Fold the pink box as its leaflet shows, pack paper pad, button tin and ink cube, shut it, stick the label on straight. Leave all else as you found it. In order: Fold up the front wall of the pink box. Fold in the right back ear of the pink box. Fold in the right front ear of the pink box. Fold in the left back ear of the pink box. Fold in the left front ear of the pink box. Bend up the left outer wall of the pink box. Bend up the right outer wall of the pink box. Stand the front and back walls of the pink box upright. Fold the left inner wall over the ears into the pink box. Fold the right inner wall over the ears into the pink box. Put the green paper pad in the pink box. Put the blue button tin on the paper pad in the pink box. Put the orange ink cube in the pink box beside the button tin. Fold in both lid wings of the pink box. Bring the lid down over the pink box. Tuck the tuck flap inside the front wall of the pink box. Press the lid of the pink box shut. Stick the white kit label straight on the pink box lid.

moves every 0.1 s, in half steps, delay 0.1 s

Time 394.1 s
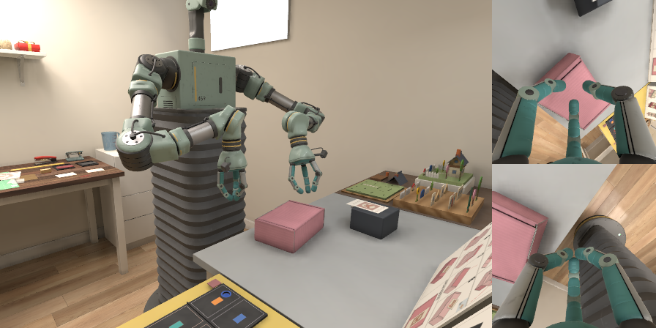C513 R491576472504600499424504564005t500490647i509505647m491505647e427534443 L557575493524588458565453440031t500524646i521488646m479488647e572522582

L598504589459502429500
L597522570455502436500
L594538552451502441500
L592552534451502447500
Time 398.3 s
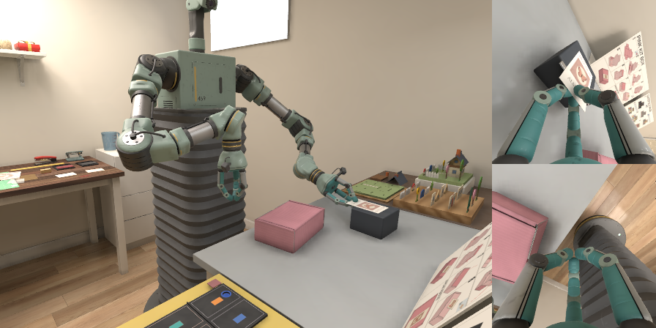C513 R491576472504600499424504564005t500490647i509505647m491505647e427534443 L596589496562534429522406474000t500507646i506496646m496497647e565535600

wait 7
L497488501
L497476501
L498466499
L498458499
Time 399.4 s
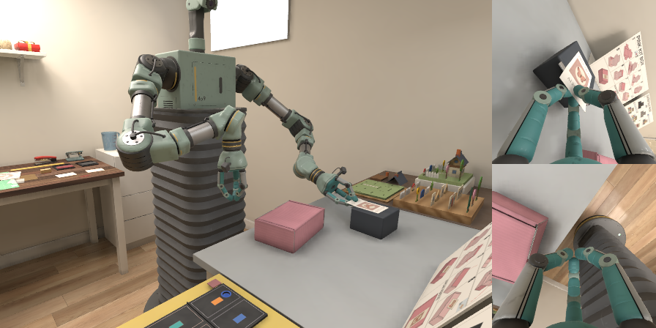C513 R491576472504600499424504564005t500490647i509505647m491505647e427534443 L596588496562534429522406474000t500507646i506497646m496497647e565534600

L498452499
L500448500
L499444502
L497440503
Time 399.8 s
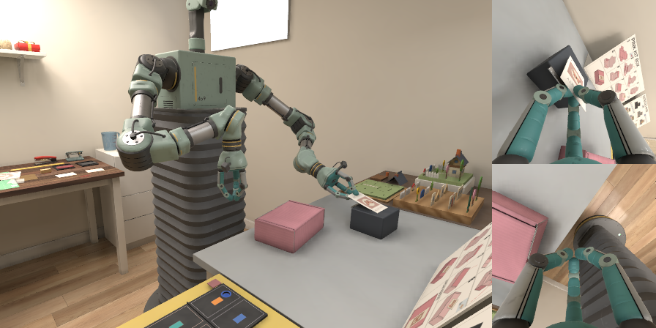C513 R491576472504600499423504564005t500490647i509505647m491505647e427534443 L596582496562535429523406474000t500507646i506497646m496497646e567531601

L490436509
L484432516
L479428523
L476430526
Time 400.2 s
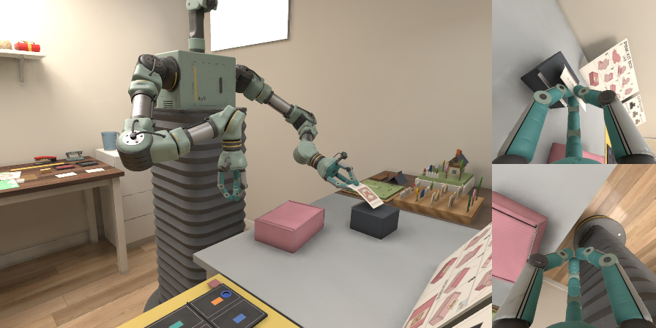C513 R491576472504600499424504564005t500490647i509505647m491505647e427534443 L595573497561535429523406474000t500507646i506497646m496497646e570527604

L480448521
hold
L492486506
hold
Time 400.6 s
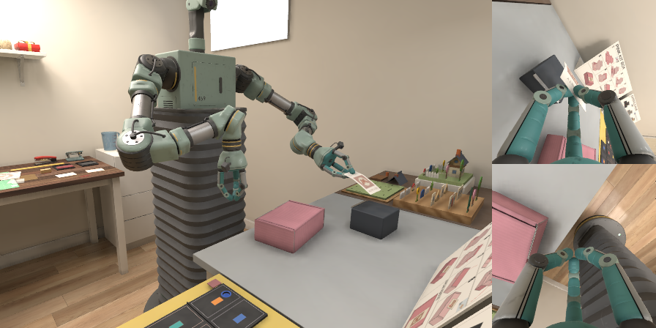C513 R491576472504600499424504564005t500490647i509505647m491505647e427534443 L592564500561535429523406474000t500507646i506497646m496497646e571524608

hold
hold
hold
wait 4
R514494479503498499500t500492500i507504500m493504500 L454500486500496500500
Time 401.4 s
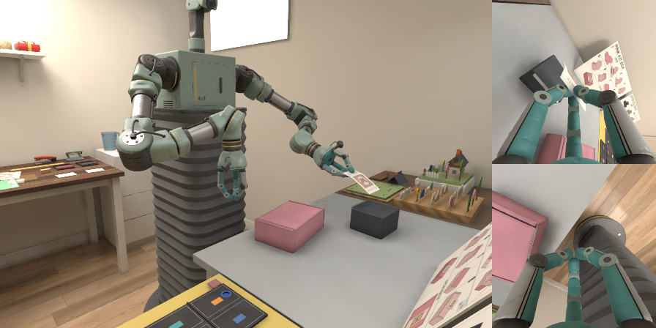C513 R491576472504600499423504564005t500490647i509505647m491505647e427534443 L592563500562534429523406474000t500507646i506497646m496497646e571524608

R531490460t500485500i513507500m488507500e513502505 L414502474500492500500e477552450
R546486442505498498500i512507500 L375504463500488500500e459578429
R549484437505498498500 L364504459500486500500e444592417
R551482433505496498500 L359504460500484500500e427602411
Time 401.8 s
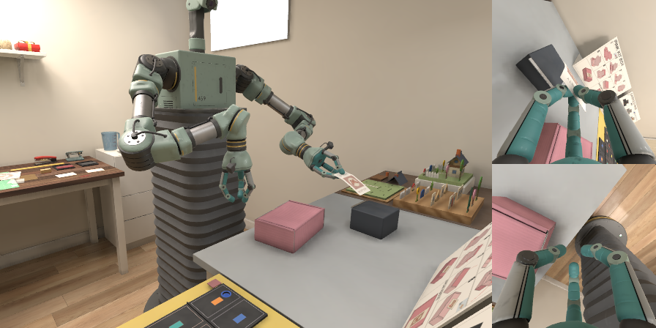C513 R497575465505600502423503564031t500476647i521512646m480511646e430533444 L578564496565535432524406475000t500507646i506497646m496497646e566533600

R550482435 L358504459500484500500
R552482436503496499500 L359504460500484500500
R552482436503498499500 L359504460500484500500
R552482436505498498500 L361504460499484497500
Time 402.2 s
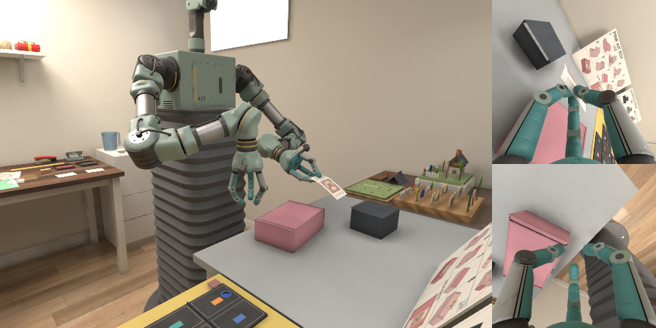C513 R505572454505600504422502562034t500475647i522512647m479512647e435531443 L556566490570535438526406477000t500507646i506497646m496497646e551550586

R552482436505498498500 L365508457499486497500
R552482436505498498500e551488511 L376514448501488498500
R554482436503496497500 L390522439500492500500
R554484436503496497500 L407532427
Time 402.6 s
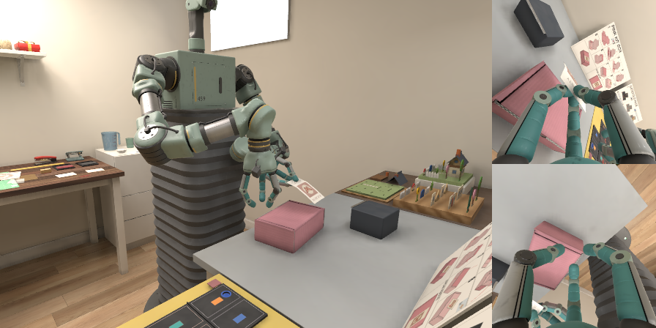C513 R513570445506600507421500561034t500475647i522512647m479512647e440529444 L538567483574534443527406479000t500507646i506497646m496497646e535559576

R551484439 L424536425
R536488457503498499500 L449528444
L473514469
R506494494
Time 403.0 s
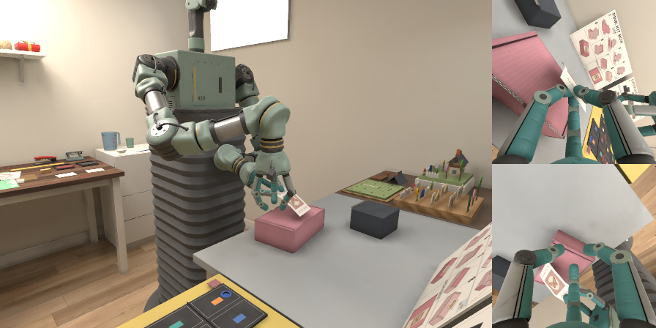C513 R520569436507599509420500560034t500475647i522512647m479512647e449526445 L527573473575534444527406479000t500507646i506497646m496497646e522561564

hold
hold
L499498502
hold
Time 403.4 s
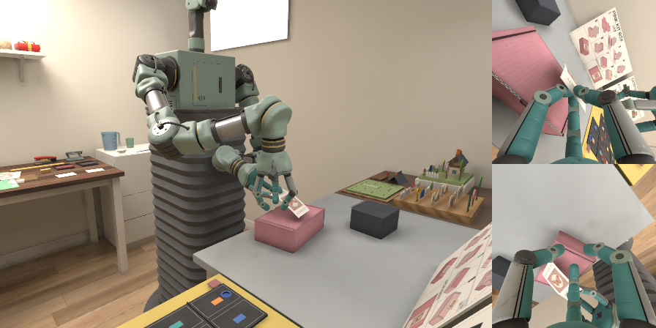C513 R521568436507599509420500560034t500475647i522512647m479512647e450526445 L526573472575534443527406479000t500507646i506497646m496497646e521561563

hold
R499496502
R501496503
hold
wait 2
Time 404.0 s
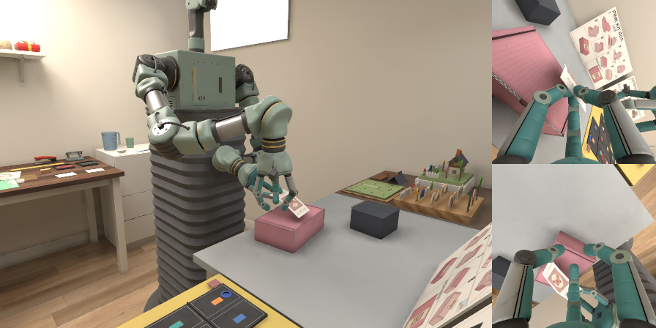C513 R521568435507599509420500560034t500475647i522512647m479512647e450526445 L526573472575534443527406479000t500507646i506497646m496497646e521561563

L501508509
L504518512e513500506
L504528514e513500506
L502530511
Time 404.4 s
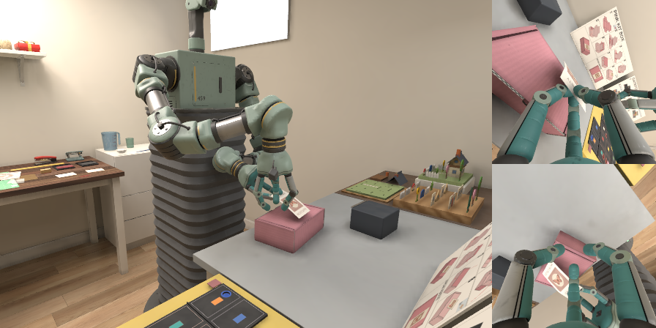C513 R521568435507599509420500560034t500475647i522512647m479512647e450526445 L526575472575534443527406479000t500507646i506497646m496497646e521561563

L499530508
L495528507
L492528506
L491526507
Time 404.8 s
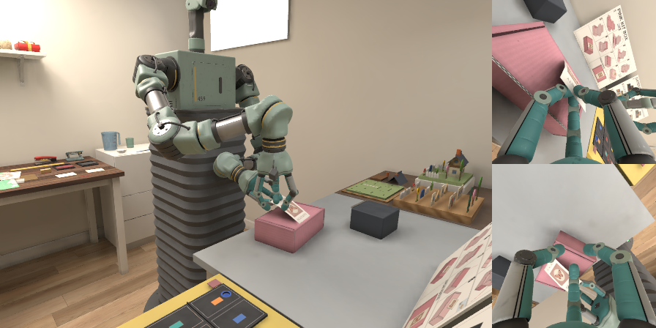C513 R521568435507599509420500560034t500475647i522512647m479512647e450526445 L526580473575534443527406479000t500507646i506497646m496497646e522561565

L494524506
L494520506
L496512505
hold
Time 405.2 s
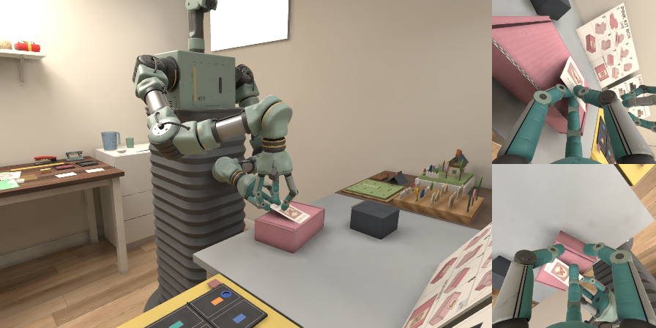C513 R521568435507599509420500560034t500475647i522512647m479512647e450526445 L525584474575534443527406479000t500507646i506497646m496497646e521562565

hold
hold
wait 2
L501498503
L503498503
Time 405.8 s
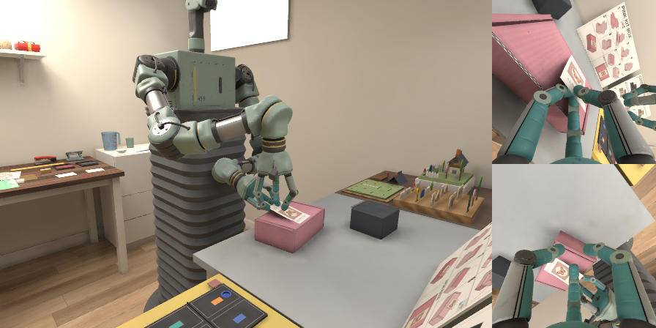C513 R521568435507599509420500560034t500475647i522512647m479512647e450526445 L525585474575534443527406479000t500507646i506497646m496497646e521562565

hold
hold
hold
R520506533
R544516562
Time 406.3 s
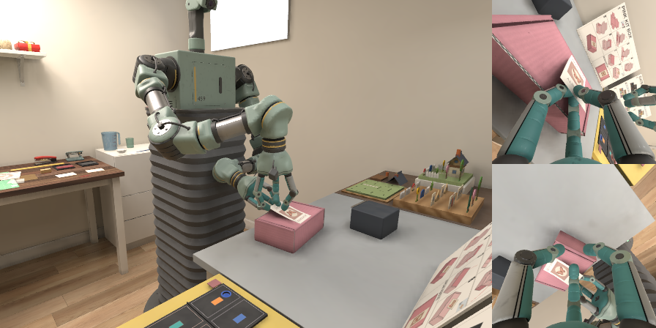C513 R521568435507599509420500560034t500475647i522512647m479512647e450526445 L525585474575534443527406479000t500507646i506497646m496497646e521562566

R565526588
R574530598e570522560
R575530600e572520567
R573534600
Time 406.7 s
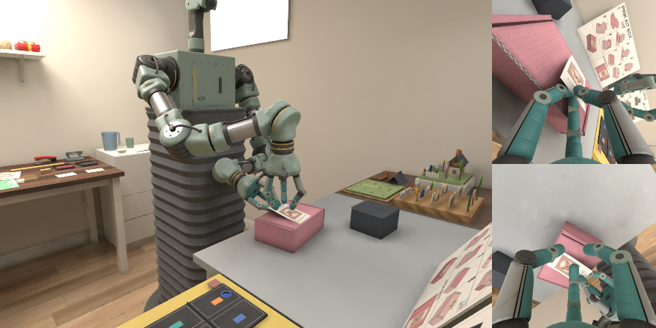C513 R531573447507599509420500560034t500475647i522512647m479512647e460529453 L525585474575534443527406479000t500507646i506497646m496497646e521562566

R563548586
R548564568
R529566544
R513556524
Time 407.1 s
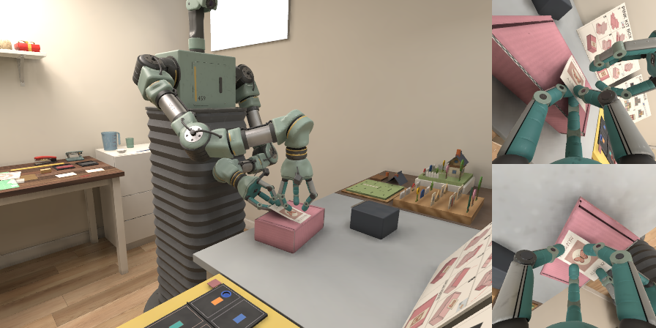C513 R540579459506599509420500560034t500475647i522512647m479512647e467531461 L526585475575534443527406479000t500507646i506497646m496497646e521562566

R503534510
hold
hold
hold
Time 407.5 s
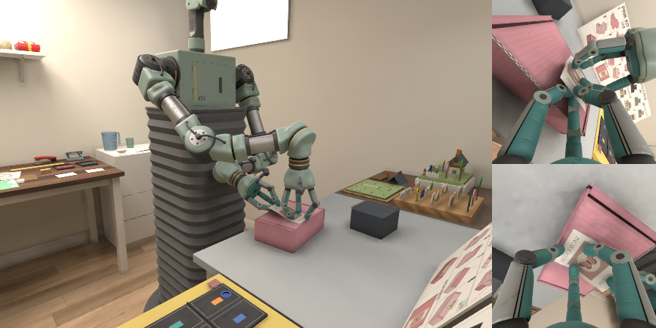C513 R542586462507599509420500560033t500475647i521512646m479512647e468533465 L525585475575534443527406479000t500507646i506497646m496497646e521562566

R499504504
Ri501500502
Lt500480488i477513482m524515480
Ri501500502 Lt500493497i492505495m509505495
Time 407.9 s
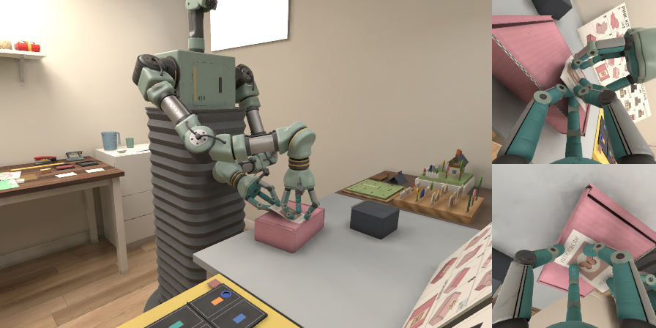C513 R542586462506599508420500560033t500475647i521513645m479512647e468533465 L526585474575534443527406479000t500507646i506497646m496497646e521562566

Ri501500502 Lt500501500i501500500m499500500
Lt500502500i502499500m498499500
Lt500503499i502499499m497498499
Lt500503499i503498499m496498499
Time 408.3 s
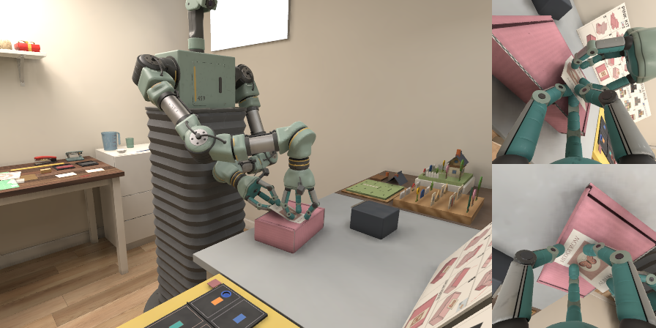C513 R542586462506599508420500560033t500475647i521512646m479512647e469533465 L525585475575534443527406479001t500510647i508495646m495496647e521562566

Lt500505500i504498500m492496500
Li504498501m491496501
Ri502500502 Lt500502500m490496501
Li502499501m490497502
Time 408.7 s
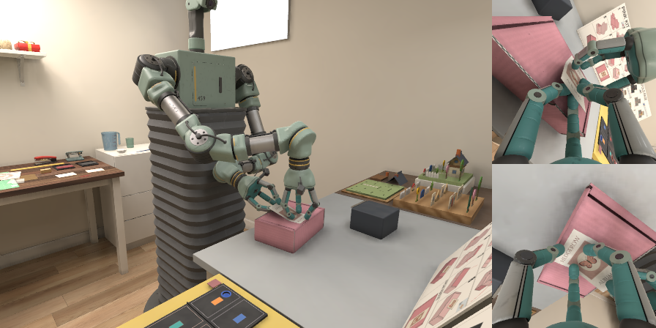C513 R542586462506599508420500560034t500475647i521513647m479512647e469533465 L526585475575534444527406479009t500514647i511493646m492493645e521562566

Li502500501m490498502
Ri501500501 Li501500500m492499502
hold
Lm498500501
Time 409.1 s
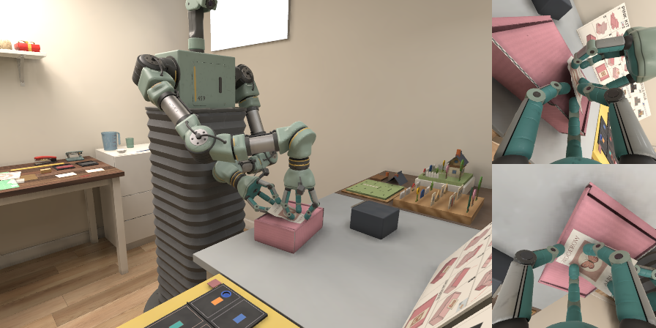C513 R542586462506599508420500560034t500475647i522512647m479512646e469533465 L525585475575534443527406479016t500515646i513492647m484491646e521562566

Rm499500500 L497498503
Ri501501500 L485498514m500500501
L472496526m501500501
L469492546m503501500
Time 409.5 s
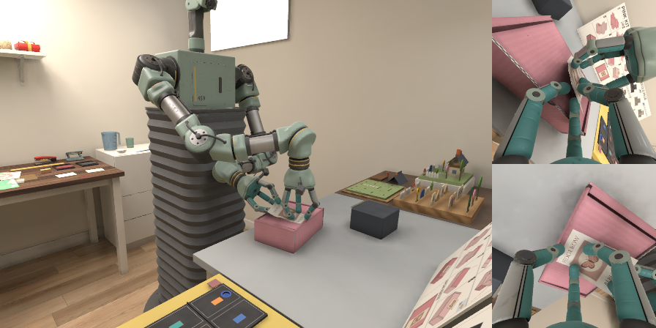C513 R542586462506599508420500560034t500475647i522512647m478513646e469533465 L525585475575534443527406479017t500515646i513492646m482491647e521562566

L479488567m504502499
L510480588m504501499
L536476604e549502589
Ri503500502 L556472613
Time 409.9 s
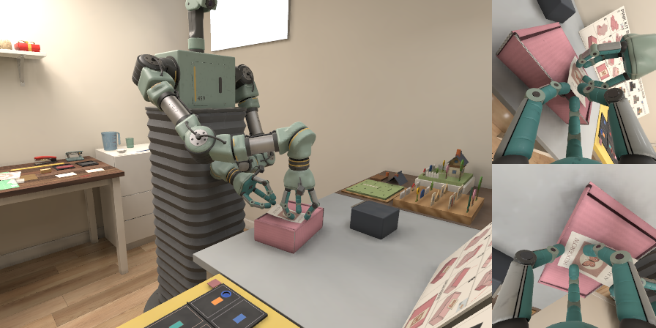C513 R542586462507599509420500560034t500475647i521513646m478513647e469534465 L522583485575535443528406479015t500515646i513492646m486492647e521565577

L566472616
L569470617
L569470619
L567468618e571456613
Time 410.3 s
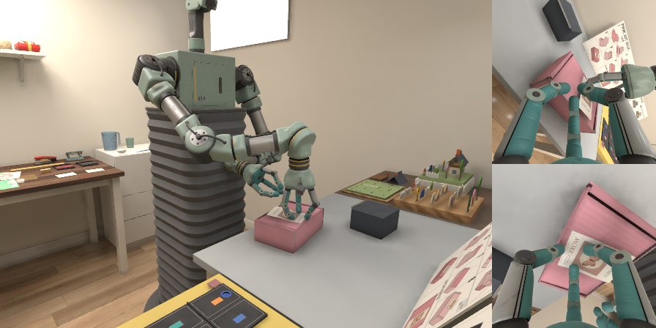C513 R542586462506599509420500560034t500475647i521513646m478513647e469534465 L531579501575535443528406479014t500515646i513492646m487492647e530563590

Ri503500501 L563470611e567450606
L546478582
L526486547
hold
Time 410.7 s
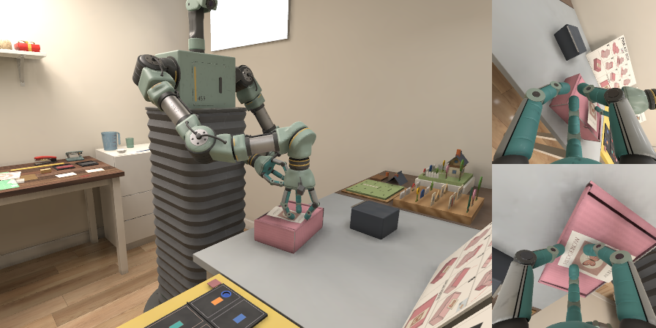C513 R542586462506599508420500560035t500475647i522513646m478513647e469534465 L542575519575535443528406479014t500515646i513492646m487492647e541555608

hold
hold
hold
hold
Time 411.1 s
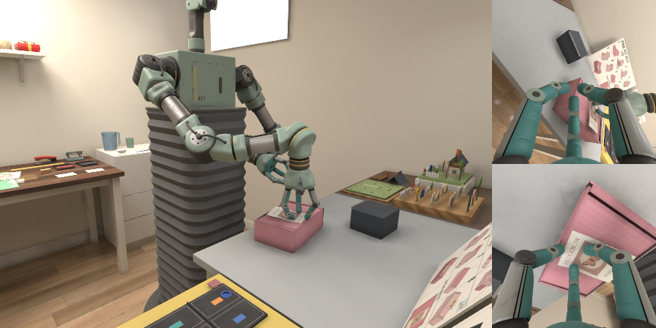C513 R542586462506599509420500560034t500475647i522513646m478513647e469534465 L543574520575534443528406479014t500515646i513492646m487492647e541555609

hold
Ri503499502 L496500499
hold
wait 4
Le515494486
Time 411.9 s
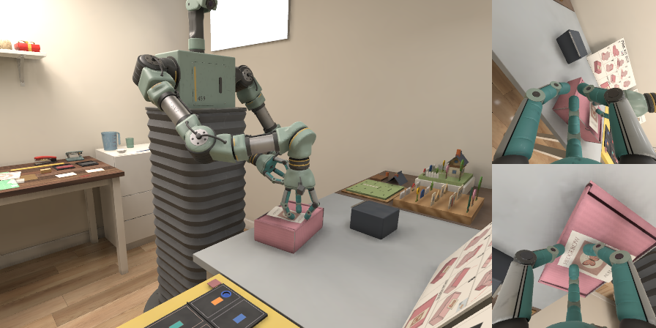C513 R542586462506599508420500560034t500475647i522512647m478513647e469534465 L543575520575534443527406479014t500515646i513492646m487492647e541555609

Le522488478
L486496485498498506500e515498463
L463494453493494521500e480520442
L438492423488490534500e445544420
